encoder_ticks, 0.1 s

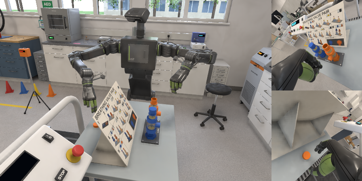R joints 71 51 -80 94 -112 51 -164, 558 -201 113, 0 -1 -100, 86 51 0, 53, tips 15 14 125, 24 82 125, 6 82 125, -10 40 66, -21 39 59. L joints 81 74 -71 110 93 -64 -5, 465 287 242, 0 1 -100, -76 65 1, 0, tips 14 -46 118, 25 -49 125, 3 -50 125, -10 -43 56, -22 -42 51. Torso joints 460. Base. Camera 1455 216 692, -89 -15 -43, -18 98 3
2859,2623,1141,3121,773,2626,183,53,15,14,125,24,82,125,6,82,125,-10,40,66,-21,39,59,2964,2885,1240,3299,3112,1325,1992,0,14,-46,118,25,-49,125,3,-50,125,-10,-43,56,-22,-42,51,460,0,0,2048

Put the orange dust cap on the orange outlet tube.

2834,2556,1130,3013,779,2578,123,58,15,10,125,24,83,125,6,83,125,-10,41,66,-21,39,59,2948,2968,1254,3347,3153,1330,1955,0,14,-40,120,26,-51,126,3,-52,126,-10,-42,58,-21,-41,53,460,0,0,2048
